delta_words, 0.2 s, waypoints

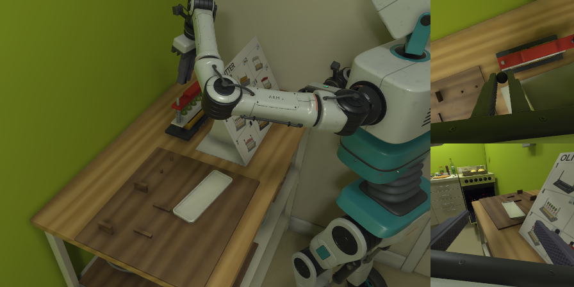R 284 729 1014, -71 16 -68, -65 21 73, 128. L -86 634 1079, -22 96 16, 60 0 80, 20. Base. Camera 885, 1 64 77, 100 -2 0

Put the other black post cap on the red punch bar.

R right 0 L down 40 away 2 tipaway 1 cw 1 close 9 B500500500
